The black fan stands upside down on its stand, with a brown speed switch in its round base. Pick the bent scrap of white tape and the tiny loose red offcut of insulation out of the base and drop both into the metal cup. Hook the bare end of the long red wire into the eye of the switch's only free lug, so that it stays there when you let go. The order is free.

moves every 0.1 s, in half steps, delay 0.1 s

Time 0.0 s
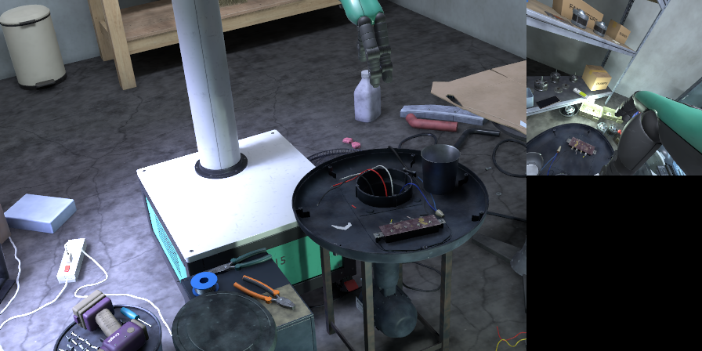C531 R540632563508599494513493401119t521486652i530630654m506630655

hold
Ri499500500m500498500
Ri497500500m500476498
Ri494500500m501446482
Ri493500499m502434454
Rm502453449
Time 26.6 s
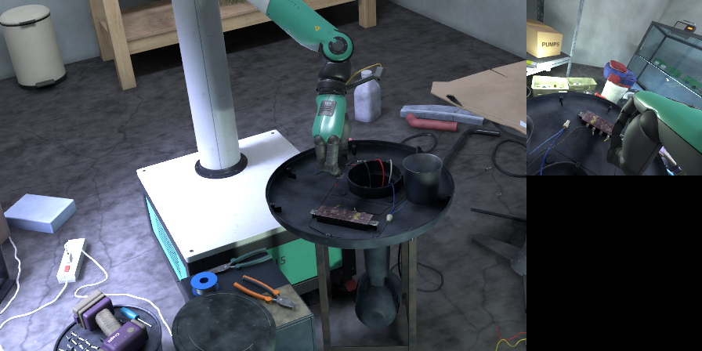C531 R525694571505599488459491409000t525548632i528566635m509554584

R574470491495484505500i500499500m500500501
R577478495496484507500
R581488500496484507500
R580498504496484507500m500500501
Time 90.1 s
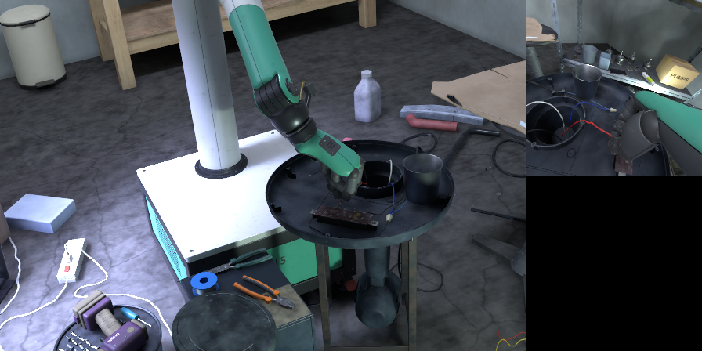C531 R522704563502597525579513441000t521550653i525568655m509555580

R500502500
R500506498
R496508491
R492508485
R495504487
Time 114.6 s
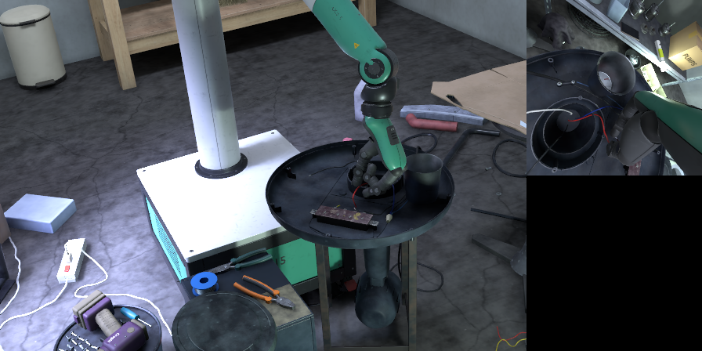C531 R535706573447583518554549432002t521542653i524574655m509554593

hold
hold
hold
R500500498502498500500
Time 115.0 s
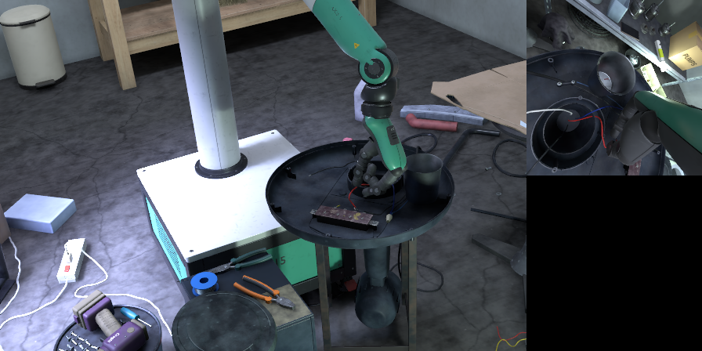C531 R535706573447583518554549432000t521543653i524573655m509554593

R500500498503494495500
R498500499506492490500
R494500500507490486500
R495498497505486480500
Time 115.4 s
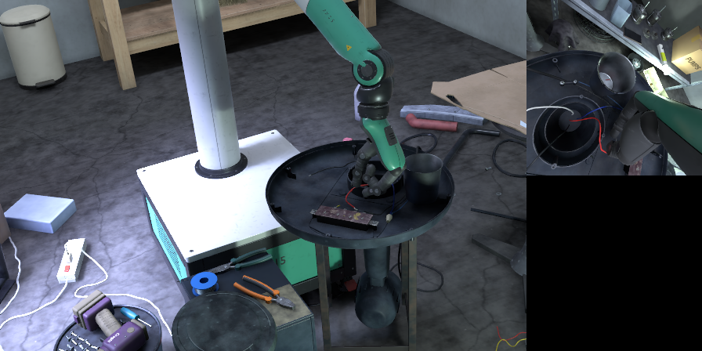C531 R535706573450585518560549437000t521543653i524573655m509554593

R493498498502482477500
R493498498498482476500
R494498500494484475500
R492498500492484475500
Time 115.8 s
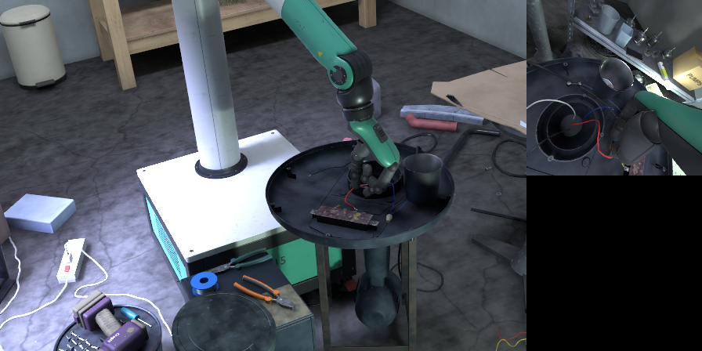C531 R534706572466593511577535446000t521543653i524573655m509554593

R492498500488486478500
R494500500487490483500
R496500501491492488500
R498500500494496493500
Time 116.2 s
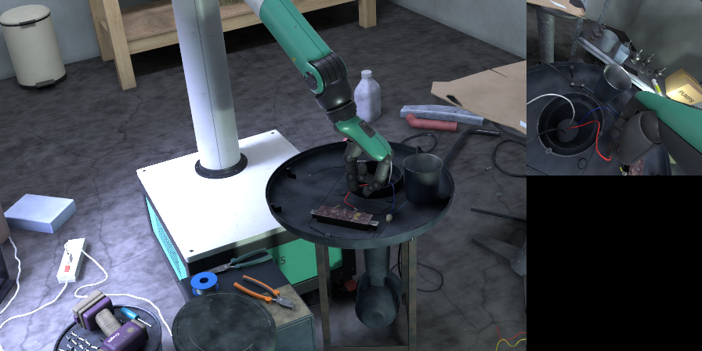C531 R533706571478598501585520451000t521543653i524573655m509554593

hold
hold
hold
R496500501500498498500
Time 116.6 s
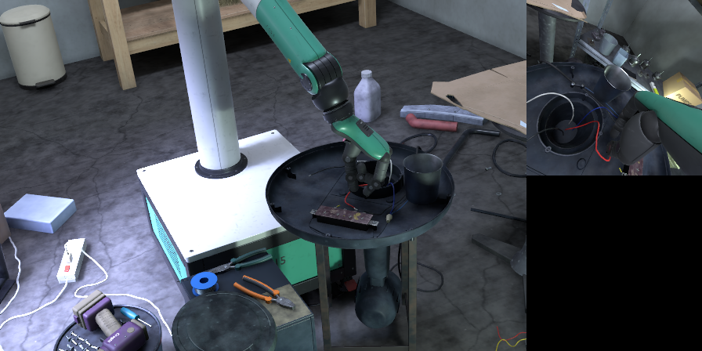C531 R533706571479598500586518452000t521543653i524573655m509554593

R494500501497494497500
R491500504496492493500
R488500503494490491500
R484500504492490492500
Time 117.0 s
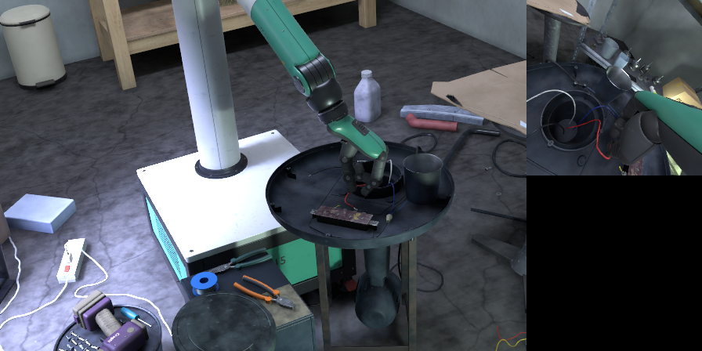C531 R532706572484599496589512456000t521543653i524573655m509554593

R485502506490490492500
R485502506488488493500
R485502506488488495500
R484502508488490495500
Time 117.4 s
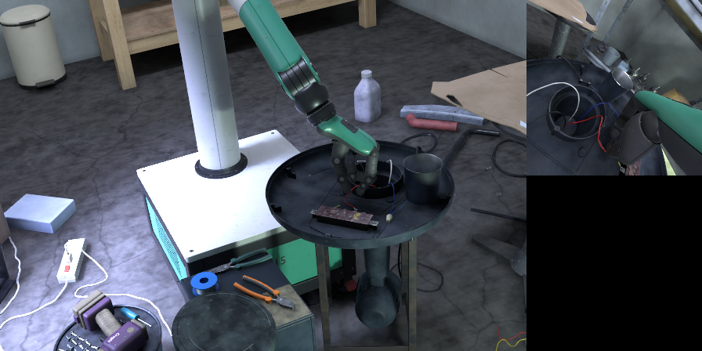C531 R528706573490599486593504463000t521543653i524573655m509554593

R485502506486492495500
R487506505489494499500
R492508502494496500500
R498510499
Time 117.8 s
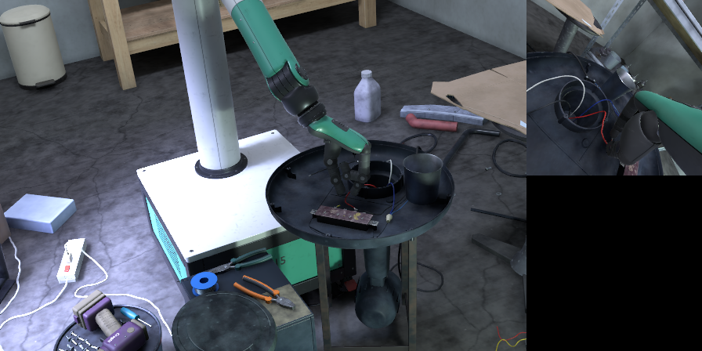C531 R526707573493597478595500468000t521543653i524573655m509554593

R498512500
R500512500
R500514502
R500514500500498500500
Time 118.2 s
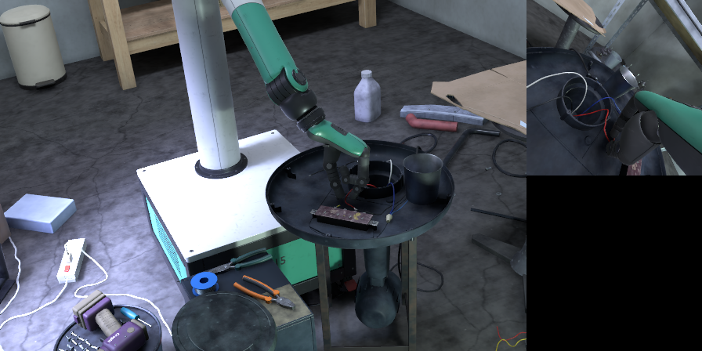C531 R526710573493597478595500468000t521543653i524573655m509554593

R500512500
R503506497502500500500
R505502497
R505500497
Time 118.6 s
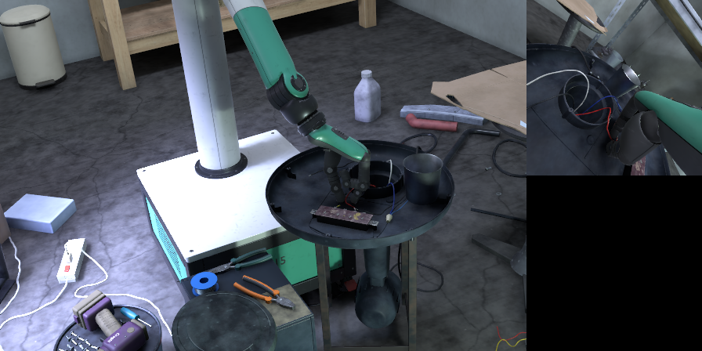C531 R526712573494598479595499468000t521543653i524573655m509554593

R504498499
R501496498
R500496498
R501496498
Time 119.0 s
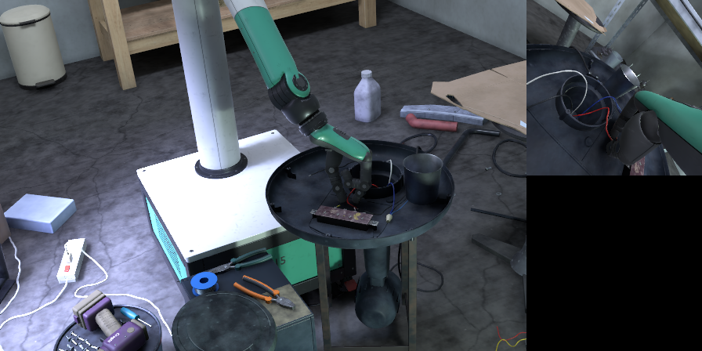C531 R527711572494598479595499468000t521543653i524573655m509554593

hold
R501496498498500500500
R501496498
R501496498
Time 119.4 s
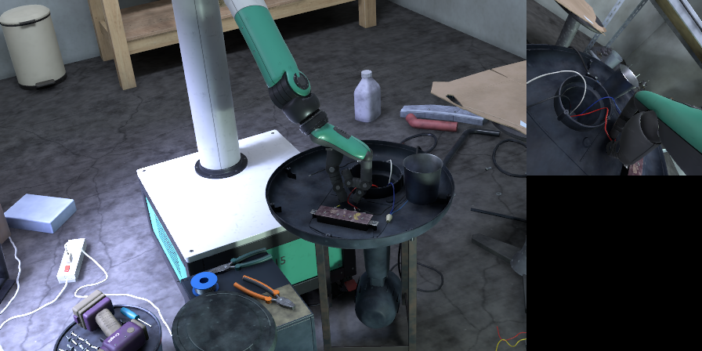C531 R527711572493597478595499468000t521543653i524573655m509554593

R503496497
R502496500
R501496498
R501496498
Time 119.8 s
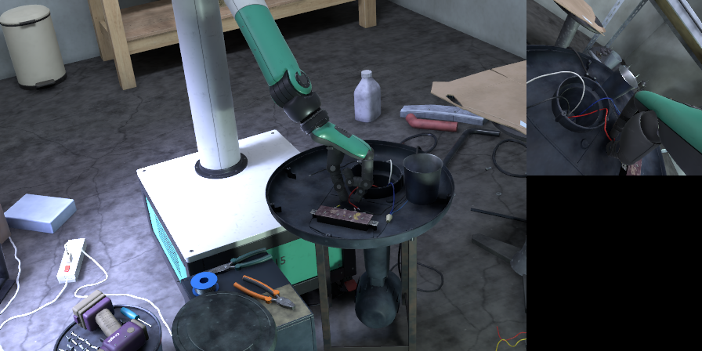C531 R527710572493597478595500468000t521543653i524573655m509554593

R503496497
R503496497
R503496497
R503496497
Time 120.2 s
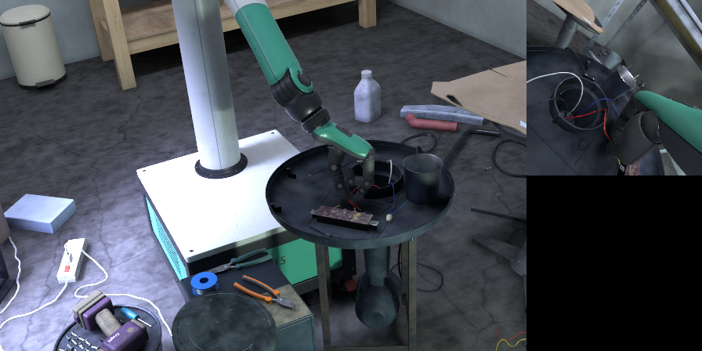C531 R528709571493597478595499468000t521543653i524573655m509554593

R504496499
hold
hold
hold
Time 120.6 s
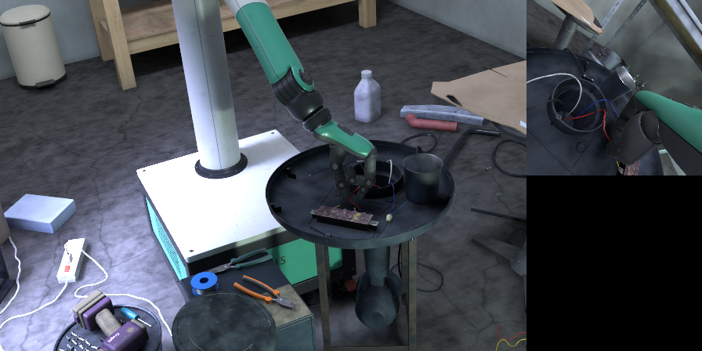C531 R529709571493597478595499468000t521543653i524573655m509554593

R500502498
hold
R500502498
R500502500
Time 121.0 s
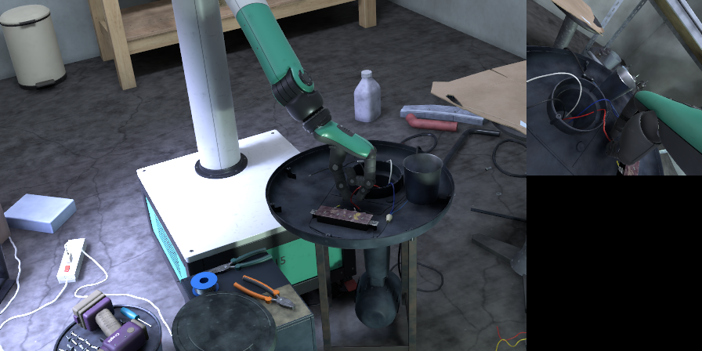C531 R529709570493597478595499468000t521543653i524573655m509554593

R502502500
R501502498
R500504498
hold
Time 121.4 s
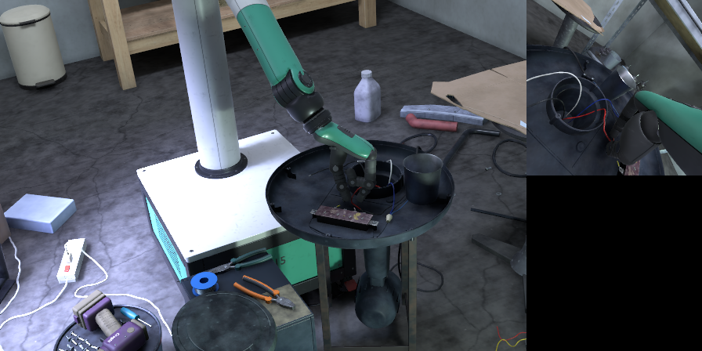C531 R529710570493597478595499468000t521543653i524573655m509554593

R500502500
R501502498
R503502497
R507502494502500500500
